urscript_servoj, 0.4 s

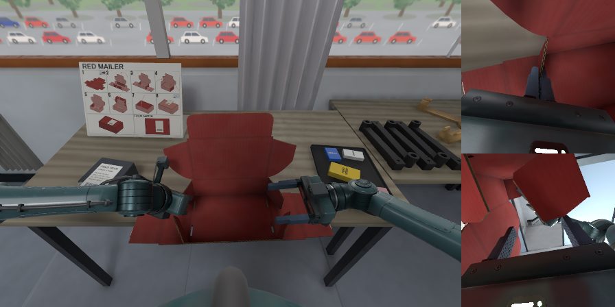R joints 35 52 -59 90 152 -60 72, 414 -113 109, -6 100 -8, -100 -6 -6, 84. L joints 72 50 -102 119 32 -54 69, 466 134 47, 55 -23 -80, -37 -93 1, 2. Torso joints 318. Base. Head 0 41. Camera 113 0 534, 75 0 -66, 0 -100 0
servoj([0.6137, 0.9080, -1.0305, 1.5721, 2.6532, -1.0469, 1.2562]) # right
rq_move(61) # right
servoj([1.2645, 0.8659, -1.7845, 2.0766, 0.5515, -0.9473, 1.1968]) # left
rq_move(250) # left
set_torso([0.318])
set_base([0.000, 0.000, 0.0000])
set_head([0.0008, 0.7206])

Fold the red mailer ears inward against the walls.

servoj([0.5478, 0.8889, -0.9724, 1.5771, 2.6652, -1.0239, 1.2898]) # right
servoj([1.2642, 0.8644, -1.7860, 2.0708, 0.5591, -0.9439, 1.1939]) # left
rq_move(255) # left
set_head([-0.0016, 0.7207])
